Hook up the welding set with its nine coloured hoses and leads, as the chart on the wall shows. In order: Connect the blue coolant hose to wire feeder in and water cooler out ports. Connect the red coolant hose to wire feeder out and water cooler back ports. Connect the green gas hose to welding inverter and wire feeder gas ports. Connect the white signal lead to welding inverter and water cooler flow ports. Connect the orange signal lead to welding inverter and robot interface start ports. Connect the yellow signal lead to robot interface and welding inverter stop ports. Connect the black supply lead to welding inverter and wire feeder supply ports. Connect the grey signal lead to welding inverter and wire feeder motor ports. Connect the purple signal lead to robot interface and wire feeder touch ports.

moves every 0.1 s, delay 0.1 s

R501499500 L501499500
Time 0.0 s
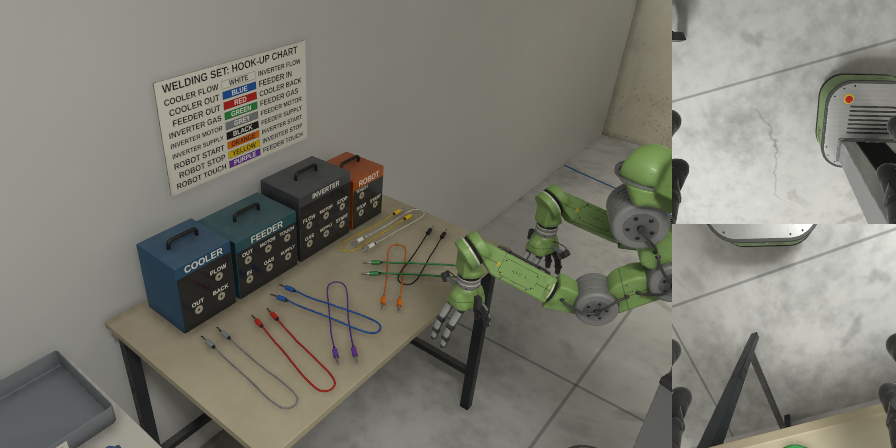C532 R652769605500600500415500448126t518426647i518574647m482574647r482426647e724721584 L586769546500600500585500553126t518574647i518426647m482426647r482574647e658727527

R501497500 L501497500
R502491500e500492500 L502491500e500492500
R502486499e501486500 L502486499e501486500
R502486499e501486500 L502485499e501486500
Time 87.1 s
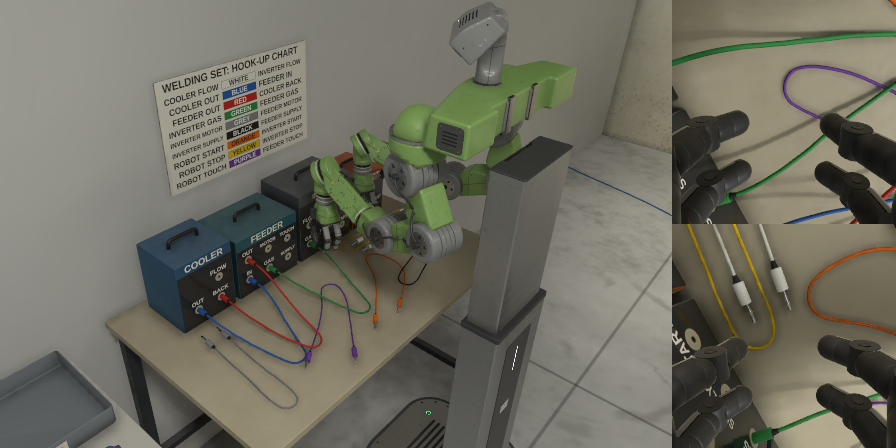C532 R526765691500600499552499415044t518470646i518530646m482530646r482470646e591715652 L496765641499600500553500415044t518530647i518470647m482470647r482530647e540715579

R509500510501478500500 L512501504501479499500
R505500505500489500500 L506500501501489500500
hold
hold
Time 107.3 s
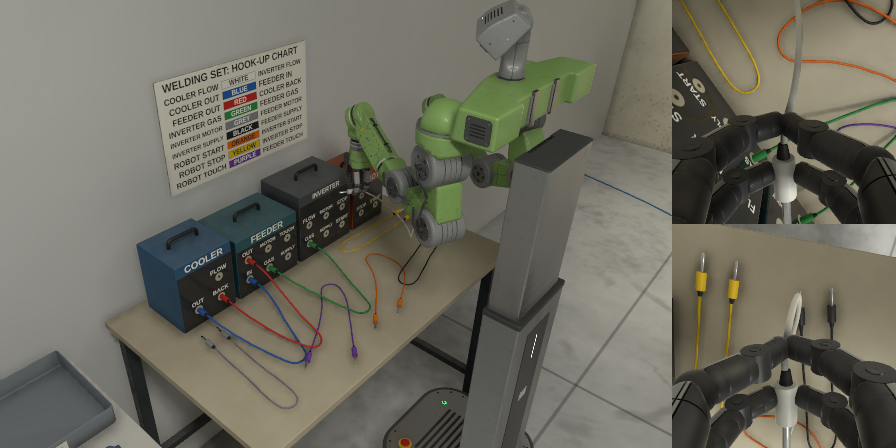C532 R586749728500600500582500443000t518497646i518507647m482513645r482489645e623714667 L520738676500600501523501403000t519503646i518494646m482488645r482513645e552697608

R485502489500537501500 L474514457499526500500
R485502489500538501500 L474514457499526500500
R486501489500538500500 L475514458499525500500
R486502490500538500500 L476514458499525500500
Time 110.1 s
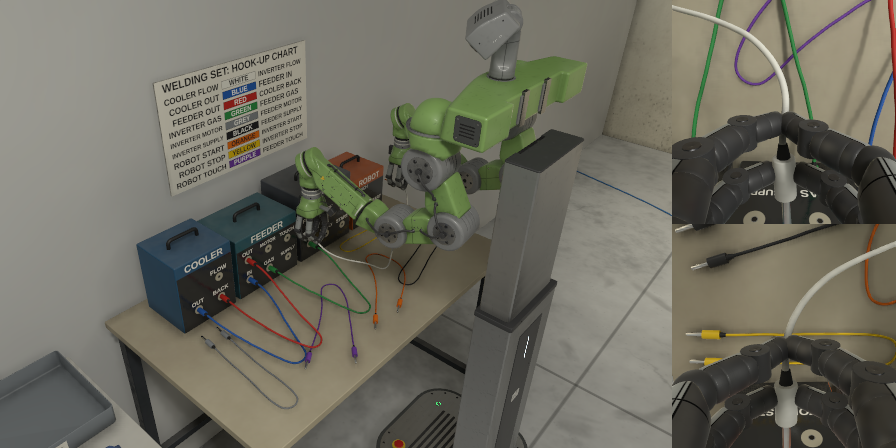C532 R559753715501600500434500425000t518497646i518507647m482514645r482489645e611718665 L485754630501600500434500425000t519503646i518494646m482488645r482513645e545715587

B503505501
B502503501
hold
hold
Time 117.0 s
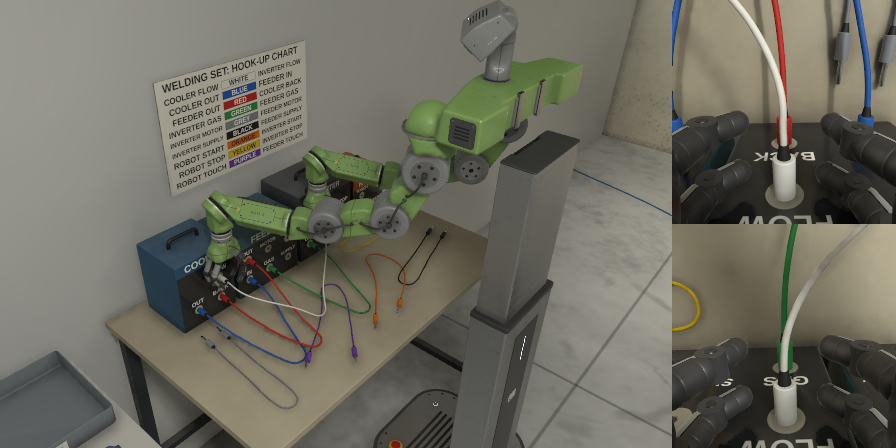C532 R488773675500600500433500426045t518470647i518530646m482530646r482470646e565713660 L423773602500600500431500428044t519530646i518470646m482470646r482530646e499711586

R507490496 L507490496
R513482493 L513482493
R524481493 L525479493
R535483496 L536481496500499500500
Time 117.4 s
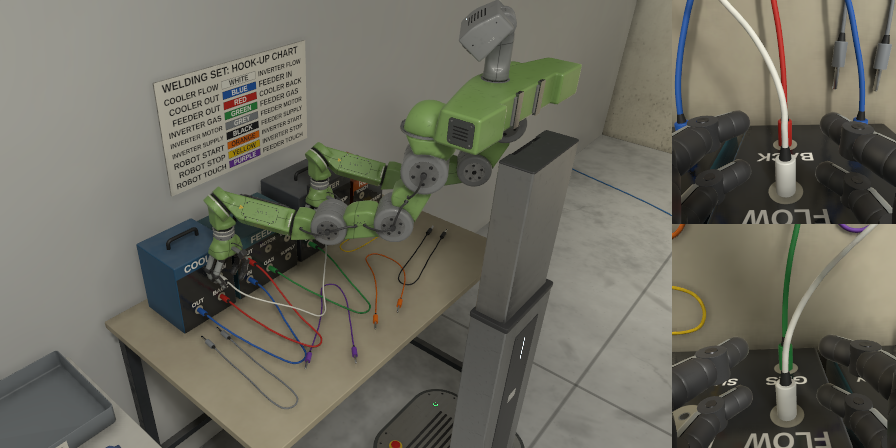C532 R491768673499600500433500426044t518470647i518530646m482530646r482470646e567713658 L426768600499600500431500428044t519530646i518470646m482470646r482530646e502711585

R546489504 L546489503500497499500
R552495512 L552495510500494499500
R552499521 L553499518500487499500
R549500527 L551500525500480499500e538507502
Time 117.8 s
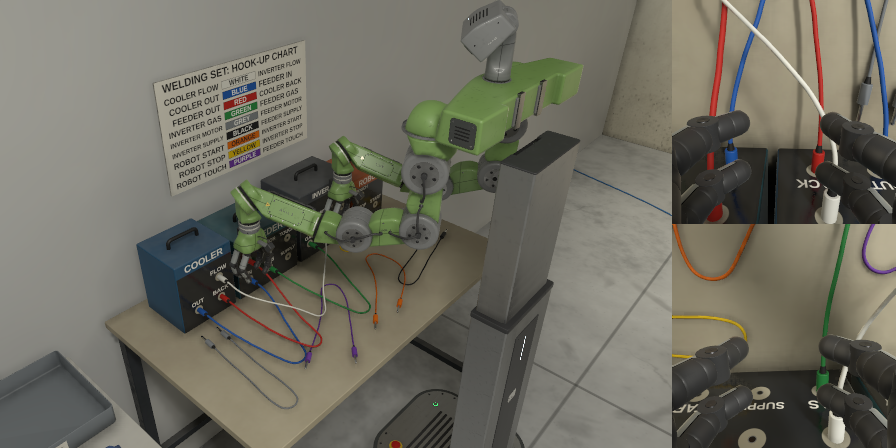C532 R510764675498600501433499426044t518470647i518530646m482530646r482470646e583719657 L446764602498600500436499423044t519530646i518470646m482470646r482530646e518716584

R546501532 L548501529500474498500
R544502534500500498500 L547501531500471498500
R543502535 L547502532500470499500
R544501535 L547501532501469499500
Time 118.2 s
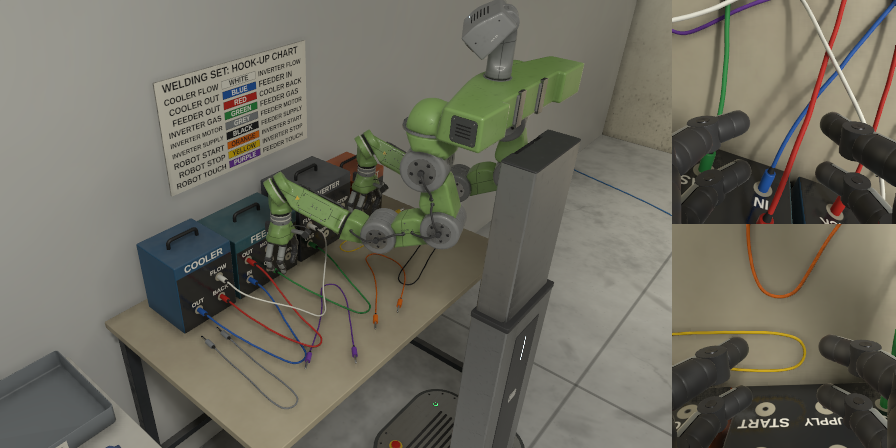C532 R530765688499600500433499426044t518470647i518530646m482530646r482470646e598721659 L466764614499600499470499405044t519530646i518470646m482470646r482530646e535717584

R545501535 L548501532501469499500
R545501535 L548500533501469499500e522499497
R544501535 L547501532501469499500e518505498
R544500536 L547502532501469499500e515507498
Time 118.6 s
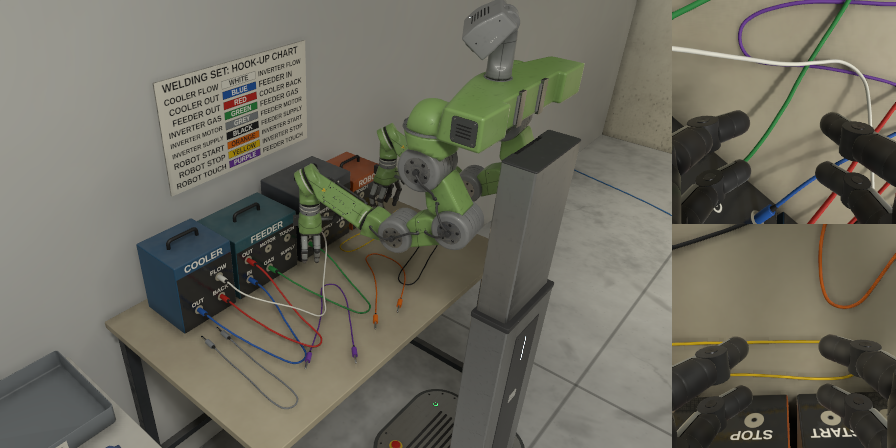C532 R548765703499600500433499426044t518470647i518530646m482530646r482470646e608722659 L486765627499600500516500401044t519530646i518470646m482470646r482530646e547716582

R543501536 L547502532500470499500e513503498
R543501535e506499502 L547501532500470499500e510500499
R544501535 L547501532501469499500e507500500
R544501535 L547501531501469499500e505502503
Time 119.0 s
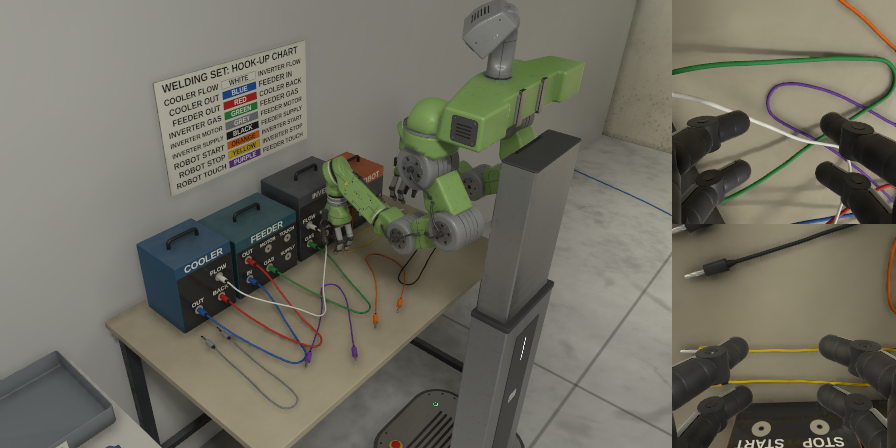C532 R567765718499600500433499426044t518470647i518530646m482530646r482470646e614721660 L506765641499600499557500418044t519530646i518470646m482470646r482530646e553717581

R544500535e503499505 L547500531501469499500e504499505
R544500534 L547501531501469499500e502499508
R544500534e502499507 L547501531501470499500e502499511
R544500535 L544501530501471499500e502500514
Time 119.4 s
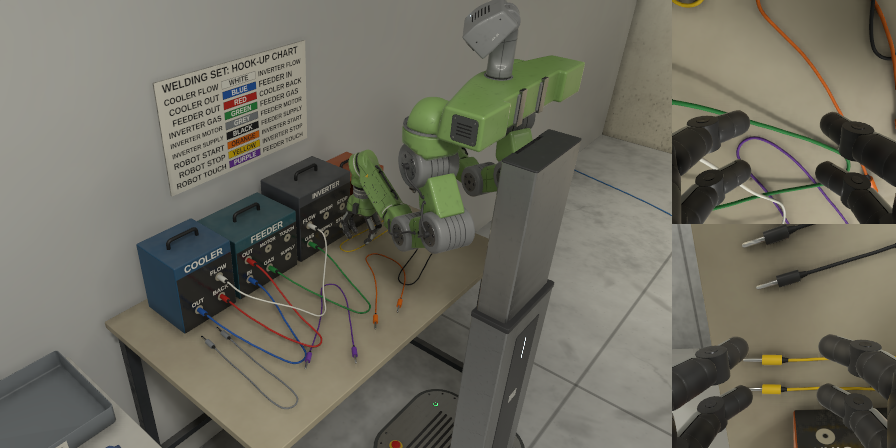C532 R586765733499600500433499426044t518470647i518530646m482530646r482470646e617720664 L526765654499600499588500452044t519530646i518470646m482470646r482530646e555717583

R543500535 L536501523501477499500e502501513
R540500532 L526501516501484499500
R532500525 L514500508500491499500
R523499517
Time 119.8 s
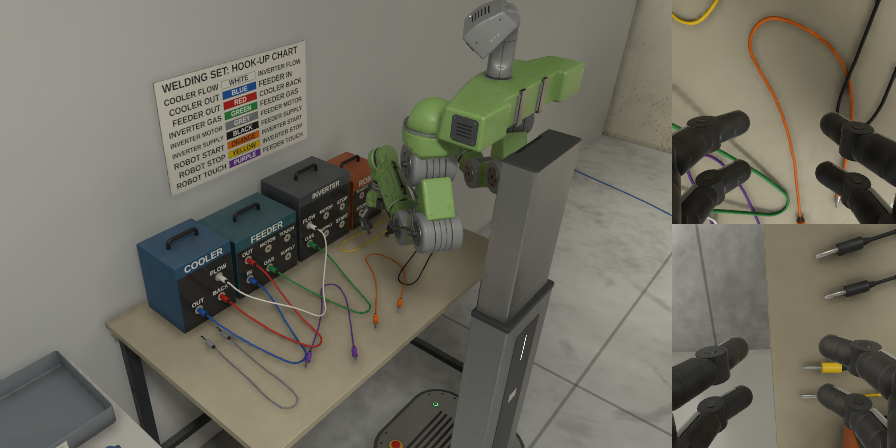C532 R603766747499600499433499426044t518470647i518530646m482530646r482470646e619718672 L539766663499600499598500480044t519530646i518470646m482470646r482530646e556717588

R512499507
hold
L500499498501500500500
R500499499
